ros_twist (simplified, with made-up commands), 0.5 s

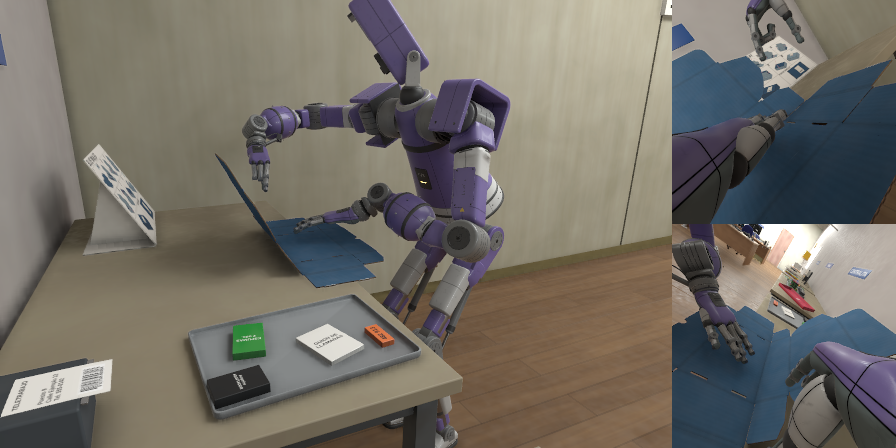R 430 -315 939, 6 14 -99, 36 92 15, 58, tips 15 -3 125, 15 96 126, 7 43 74, -10 40 66. L 339 -98 790, 27 -22 -94, -74 58 -35, 24, tips 56 -104 74, 27 -143 97, 5 -143 112, -18 -144 98. Base. Camera 1020 979 1230, -53 -80 -29, -83 56 -1

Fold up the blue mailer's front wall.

right_twist: {linear: {x: -0.013, y: 0.228, z: -0.022}, angular: {x: -0.18, y: 0.07, z: 0.11}}
right_gripper: {position: 0.058}
right_thumb: {thumb_x: 0.000, thumb_y: 0.000, thumb_z: 0.000}
right_index: {index_x: 0.000, index_y: 0.000, index_z: 0.000}
right_middle: {middle_x: 0.000, middle_y: 0.000, middle_z: 0.000}
right_ring: {ring_x: 0.000, ring_y: 0.002, ring_z: 0.000}
left_twist: {linear: {x: -0.161, y: 0.143, z: -0.008}, angular: {x: -0.23, y: -0.19, z: -0.46}}
left_gripper: {position: 0.029}
left_thumb: {thumb_x: 0.000, thumb_y: 0.000, thumb_z: 0.000}
left_index: {index_x: 0.000, index_y: 0.000, index_z: 0.000}
left_middle: {middle_x: 0.000, middle_y: -0.010, middle_z: -0.010}
left_ring: {ring_x: 0.000, ring_y: 0.000, ring_z: 0.000}
cmd_vel: {linear: {x: 0.000, y: 0.000}, angular: {z: 0.000}}
